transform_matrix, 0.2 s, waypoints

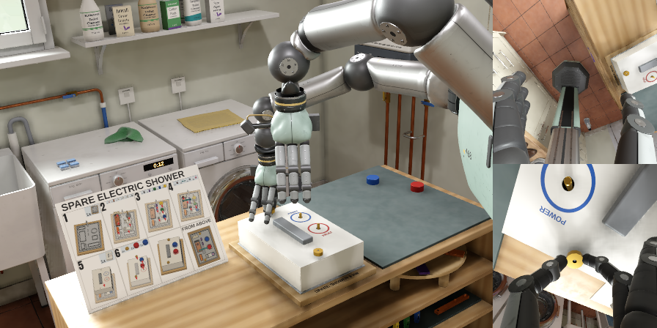R 549 -533 120, 0 1 -100, 34 94 0, 19, tips 0 -20 144, 23 95 135, 0 17 146, -23 98 133. L 484 -29 440, 0 0 -100, 0 -100 0, 126, tips 0 76 145, 23 -74 147, 0 -74 147, -23 -74 147. Base. Camera 494 999 903, 7 -92 -38, -100 -5 -6
right matrix: -0.940 0.342 -0.002 0.549 0.342 0.940 0.005 -0.533 0.004 0.004 -1.000 0.120; gripper: 0.019; thumb: 0.000 -0.020 0.144; index: 0.023 0.095 0.135; middle: 0.000 0.017 0.146; ring: -0.023 0.098 0.133
left matrix: 1.000 0.000 -0.002 0.484 0.000 -1.000 0.002 -0.029 -0.002 -0.002 -1.000 0.440; gripper: 0.126; thumb: 0.000 0.076 0.145; index: 0.023 -0.074 0.147; middle: 0.000 -0.074 0.147; ring: -0.023 -0.074 0.147
base: 0.000 0.000 0.000

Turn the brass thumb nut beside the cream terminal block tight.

right matrix: -0.920 0.391 0.005 0.549 0.391 0.920 0.003 -0.533 -0.004 0.005 -1.000 0.120; gripper: 0.004; thumb: 0.000 -0.009 0.140; index: 0.023 0.091 0.139; middle: 0.000 -0.002 0.139; ring: -0.023 0.092 0.138
left matrix: 1.000 0.000 -0.003 0.484 0.000 -1.000 0.001 -0.029 -0.003 -0.001 -1.000 0.440
